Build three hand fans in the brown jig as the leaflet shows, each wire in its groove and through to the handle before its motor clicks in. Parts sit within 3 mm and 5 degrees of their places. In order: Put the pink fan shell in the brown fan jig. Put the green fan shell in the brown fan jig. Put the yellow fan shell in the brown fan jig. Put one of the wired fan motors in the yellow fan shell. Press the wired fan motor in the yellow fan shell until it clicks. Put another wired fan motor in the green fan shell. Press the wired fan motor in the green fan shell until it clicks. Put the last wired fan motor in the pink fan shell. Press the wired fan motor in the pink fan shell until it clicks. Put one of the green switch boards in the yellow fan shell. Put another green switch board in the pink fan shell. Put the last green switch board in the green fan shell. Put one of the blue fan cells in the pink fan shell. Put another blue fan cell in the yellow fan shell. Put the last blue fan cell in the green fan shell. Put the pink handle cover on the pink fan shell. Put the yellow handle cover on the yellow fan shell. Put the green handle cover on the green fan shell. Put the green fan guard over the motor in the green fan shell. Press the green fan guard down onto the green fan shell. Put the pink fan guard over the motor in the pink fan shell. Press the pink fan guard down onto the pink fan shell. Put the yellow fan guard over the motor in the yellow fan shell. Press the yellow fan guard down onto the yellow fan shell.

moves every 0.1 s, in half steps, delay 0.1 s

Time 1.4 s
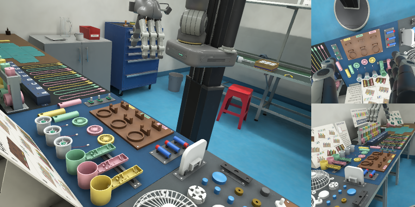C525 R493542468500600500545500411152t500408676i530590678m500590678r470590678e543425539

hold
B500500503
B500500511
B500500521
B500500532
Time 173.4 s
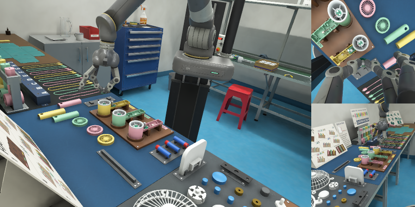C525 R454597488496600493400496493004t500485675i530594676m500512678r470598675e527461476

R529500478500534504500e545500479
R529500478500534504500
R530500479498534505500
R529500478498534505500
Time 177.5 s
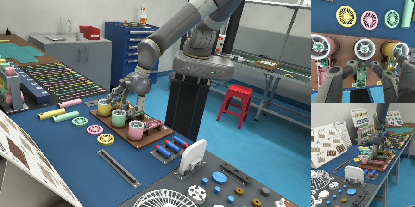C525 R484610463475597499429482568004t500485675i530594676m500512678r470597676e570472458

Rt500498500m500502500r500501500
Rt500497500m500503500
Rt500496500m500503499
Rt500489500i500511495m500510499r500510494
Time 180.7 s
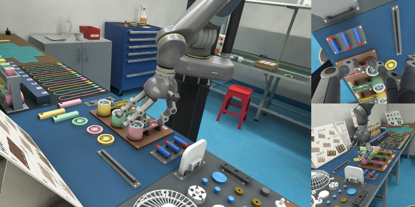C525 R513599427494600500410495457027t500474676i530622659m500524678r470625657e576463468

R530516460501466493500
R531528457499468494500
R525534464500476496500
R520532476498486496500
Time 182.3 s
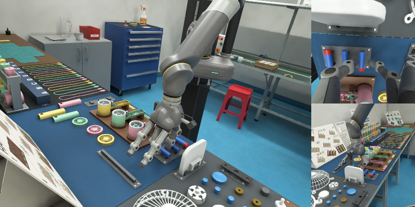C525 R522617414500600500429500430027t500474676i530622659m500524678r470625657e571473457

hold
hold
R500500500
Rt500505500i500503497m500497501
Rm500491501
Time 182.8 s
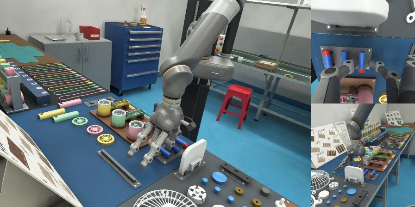C525 R522618414500600500429500430027t500474676i530622659m500524678r470625657e571474457

Rt500506500m500496500
Rt500501500i500503497m500494500
Rt500503499i500503497m500497498r500500501
Rt500506498i500501499m500492497r500496504
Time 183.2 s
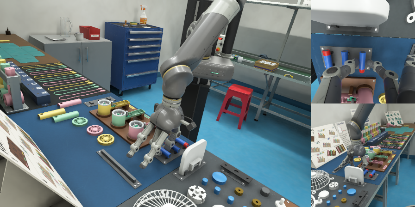C525 R522618414500600500429500430018t500478676i530621660m500519678r470625657e571474457

Rt500510496i500497502m500487494r500493506
Rt500512496i500494505m500485494r500491508
R500496500t500511496i500493506r500490508
R500480500t500511496i500495504m500485494r500493505
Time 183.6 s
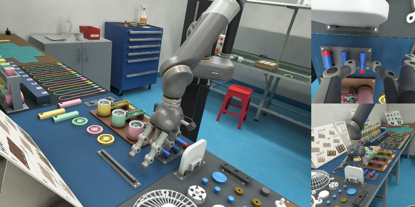C525 R522618414500600500429500430013t500479676i530616665m500515677r470617663e571474457

R499462503500498500500i500495503r500494504
R499450512500488500500r500496503
R496446520498476501500i500496502r500495503
R495458527498470501500i500494503r500495503
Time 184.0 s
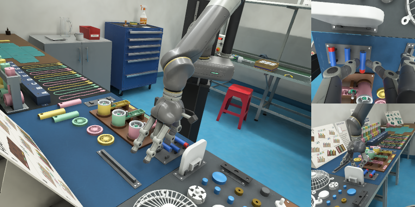C525 R522611415500600499432499427012t500480675i530609669m500515677r470610669e572469461

R494474529499468503500i500493504r500497502
R494486529501466502500i500492504r500497502
R494492529501466502500i500493504r500497502
R494496529499466503500r500499501
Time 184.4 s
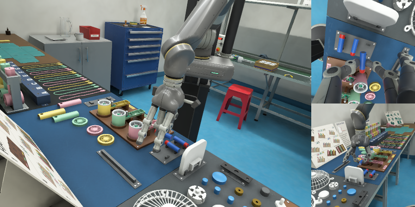C525 R521604421498600498452497412012t500480675i530602673m500515677r470606671e568461469

R495498531499466503500i500495502
R495500531501466502500
R494500529502466504500i500498500r500503498
R494500529500466504500e488486517
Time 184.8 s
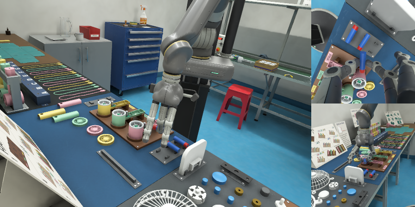C525 R519604428497600497477496403012t500480675i530595676m500515677r470605672e563456473

R494498529499466503500e486486517
R495500531499466503500
R495500531500468504500i500499501r500499500
R494500529502468504500
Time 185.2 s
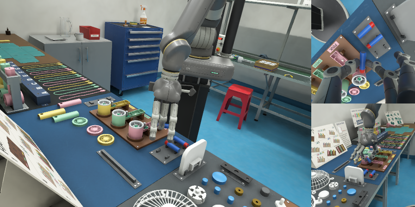C525 R518604435496600495504495400012t500480675i530595676m500515677r470608670e560453478

R494500529502466504500r500498501
R494500529502466504500r500495503
R495500531500466504500
R494498529500466504500
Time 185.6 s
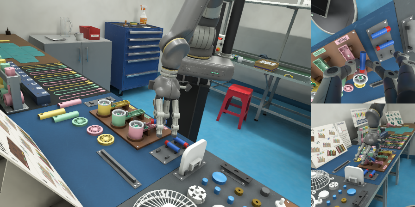C525 R517604441494600494527496404012t500480675i530594677m500515677r470606671e556450482

R495500531502466504500
R494500529502466504500
R494500529500468504500
R496500529502470504500
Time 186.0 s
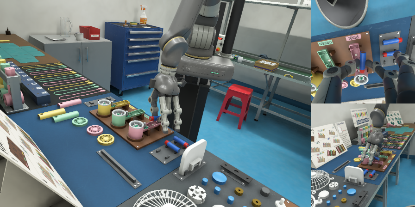C525 R515604448493599493555498417012t500480675i530594677m500515677r470602674e551447487

R496500524502472504500
R498500514501484502500
hold
R500500500500500500500
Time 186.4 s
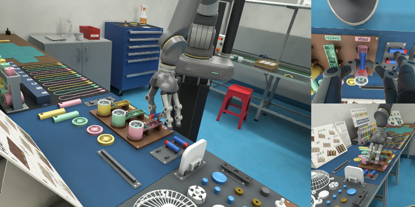C525 R514604453492599492570500429012t500480675i530594677m500515677r470602674e548446491

hold
hold
hold
R498514501501500497500
R498526501503500497500
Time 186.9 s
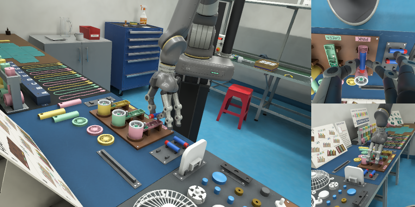C525 R514604453492599492570500429012t500480675i530594677m500515677r470602674e548446491

R497528499
R499520498
R502512504
R504504505
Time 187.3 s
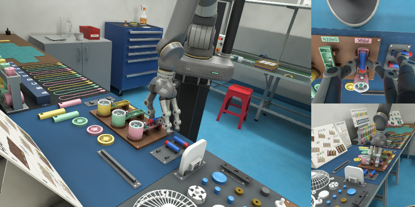C525 R514610453493600493570500429012t500480675i530594677m500515677r470601674e544449486

hold
hold
hold
Rt500508497m500488496
Rt500503499m500496499
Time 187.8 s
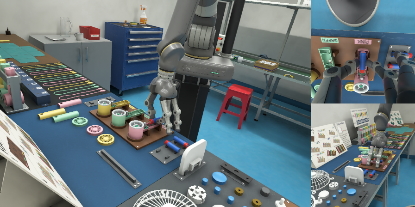C525 R515610454493600493570500429012t500480675i530594677m500515677r470601674e544449486

Rt500499500m500501500
Rt500498500m500502500
Rt500497500m500503500
Rt500496500m500504500
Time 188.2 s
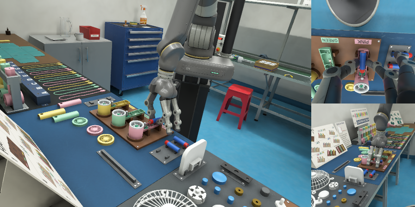C525 R515610454493600493570500429016t500478676i530594677m500517677r470601674e544449486

Ri500513493m500505500r500510494
Ri500519489r500513491
Ri500520488m500503501r500513491
Rt500499500i500518488m500502501r500510492
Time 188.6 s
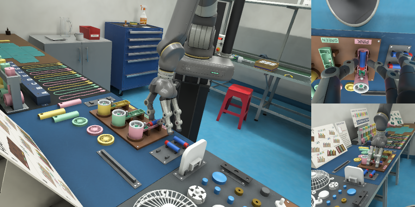C525 R515610454493600493570500429024t500475676i530603672m500522677r470608670e544449486

Ri500512491r500512491
Ri500509493m500501500
R500498500r500507495
R501486497502504499500i500503497
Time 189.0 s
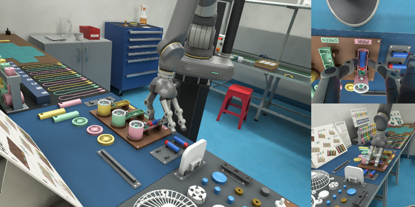C525 R515610454493600493570500429026t500474676i530621660m500523678r470622659e544449486

R506476493501510497500
R511482486499522498500i500501499
R510494480499532498500r500501499
R512500474500534496500
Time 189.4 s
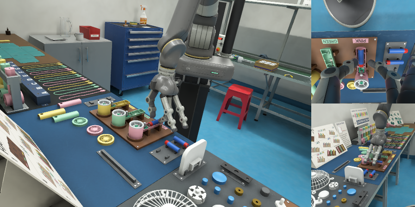C525 R516606452494600494563499422027t500474676i530624657m500524678r470624658e548448487

R512500474500536496500
R513500476499536498500r500502498e532510479
R513500476499536498500e533510480
R514500474500536496500
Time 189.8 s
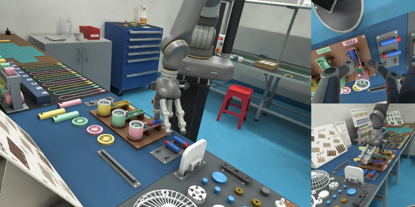C525 R519606447495600495539497408027t500474676i530625657m500524678r470623659e553450483

R513500476500536496500
R511500475499536498500
R513500476501534497500
R513500476500534496500
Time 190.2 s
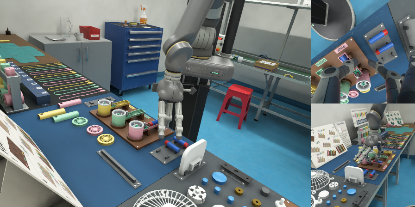C525 R522606441496600496511497401027t500474676i530625657m500524678r470623659e559452479

R513500476498536496500
R512500474499536498500
R512498474501536497500
R515500475501534497500
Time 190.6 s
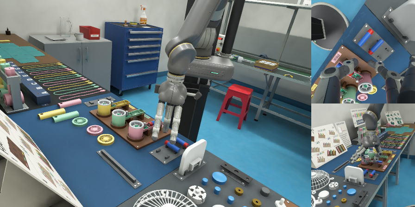C525 R524606435497600497483497401027t500474676i530625657m500524678r470623659e564454476

R513500476501534497500
R512500474501536497500e532518483
R512500474501536497500
R512500474500536500500
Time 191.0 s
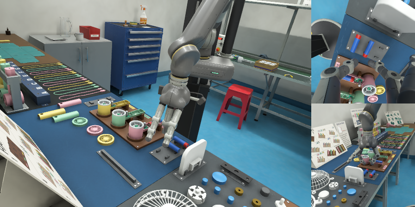C525 R527606430499600499456498410027t500474676i530625657m500524678r470623659e571458472

R511500477502534499500
R514502478501530497500
R510506480499526498500
R506504489500516500500
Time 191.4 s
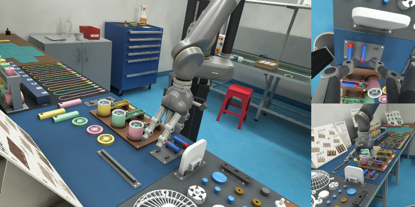C525 R530606424500600500434500425027t500474676i530625657m500524678r470623659e576462469

hold
hold
hold
hold
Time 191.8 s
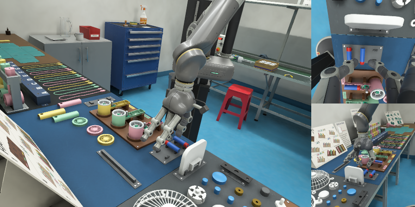C525 R531607423500600500429500430027t500474676i530625657m500524678r470623659e578463468

R500514500
R498530501
R497540499
R497540499
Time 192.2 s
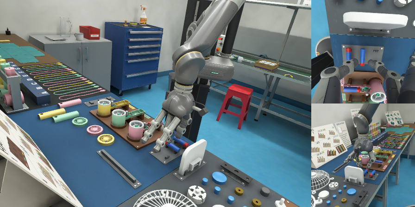C525 R531610423500600500429500429027t500474676i530625657m500524678r470623659e577465466

R498534501
R501524502
R501512502
hold
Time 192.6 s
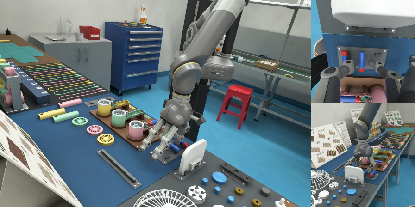C525 R531618423500600500429500429027t500474676i530625657m500524678r470623659e575469461

R500500500
hold
Rt500504500m500496500r500502498
Rt500505500m500495500
hold
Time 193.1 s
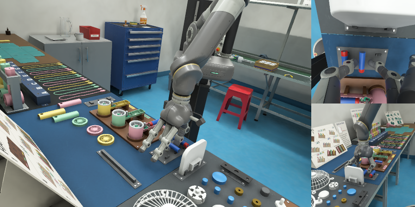C525 R531618423500600500429500429026t500474676i530625657m500524678r470623659e575469461

Rt500500499m500495500
Rt500499500m500495500
Rt500503499i500499501m500496499r500502498
Rt500508498i500493506m500492496r500499501
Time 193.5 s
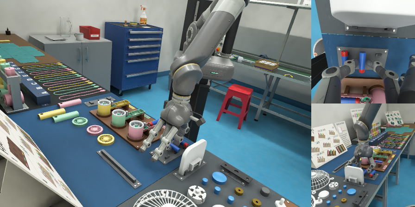C525 R531618423500600500429500429018t500477676i530625657m500518678r470622659e575469461

Rt500512496m500487494r500495504
R500496500t500512496i500493506m500486494r500492506
R500480500i500492506m500486494r500491507
R497460503i500492506r500492506
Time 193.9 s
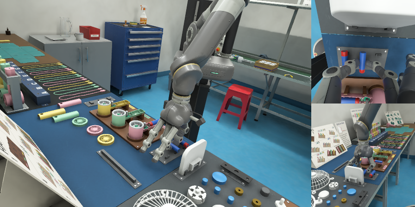C525 R531618423500600500429500429013t500479675i530619662m500515677r470617664e575469461

R492444510500494500500i500492506m500485494r500492505e507466534
R485438520500486500500i500492505r500495504e500458542
R472448535500476500500i500492505r500496503e482456542
R462466546499470503500i500493504r500495503
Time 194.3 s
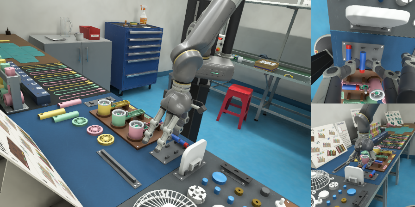C525 R529607425500600499433499426012t500480675i530610669m500515677r470607670e576462469

R457484551499468503500i500493504r500498501
R458494552499466503500
R458498552501466502500i500495502r500499500
R458498552501466502500
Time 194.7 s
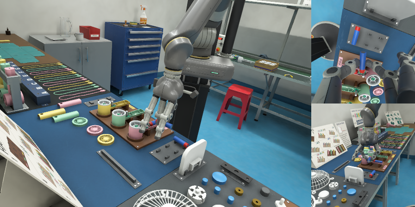C525 R521602435499600498450497413012t500480675i530602673m500515677r470604672e567454476

R460500552499466503500i500497501r500496502
R458500552500468504500i500496502r500496502
R458500552500466504500r500495502
R460500552499466503500
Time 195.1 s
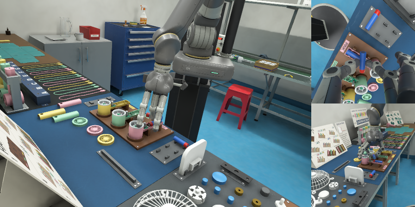C525 R511602448497600497478496402012t500480675i530597675m500515677r470602673e557450482

R458500552502468504500m500486494r500496502
R458500552502468504500r500496501
R459500550500466504500
R458500552500466504500
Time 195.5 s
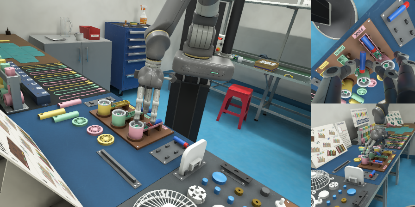C525 R502602460496600496505496400012t500480675i530595677m500515677r470596676e547447488

R456498553500466504500
R458500552502468504500
R458500552502468504500
R458500552500466504500
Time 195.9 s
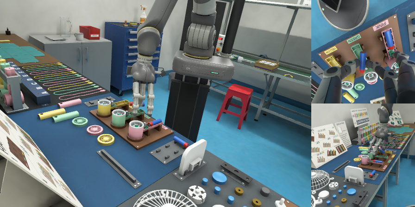C525 R492602472494600494531496405012t500480675i530594677m500515677r470594676e538446496

R458500552500466504500
R460500552502468504500
R460500552502468504500e472500530
R459500550501468506500e473500532
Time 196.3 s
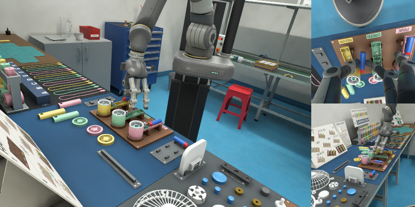C525 R483602483493599493555498417012t500480675i530594677m500515677r470594676e530445504

R468506539500476504500e472504524
R480512527501486502500
R490510511501494502500
R497502503501498502500
